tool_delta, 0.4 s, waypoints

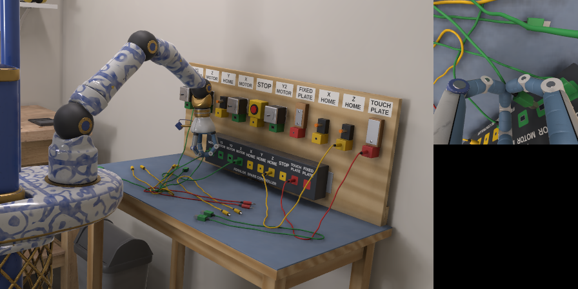R -10 504 1963, 11 99 -6, 66 -3 75, 1, tips 0 -9 132, 9 3 133, -6 2 133. Base. Camera 582, 2 23 97, 100 -7 0

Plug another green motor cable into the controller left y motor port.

R500515516499500499499t500505496i490496493m509496493 B500500500
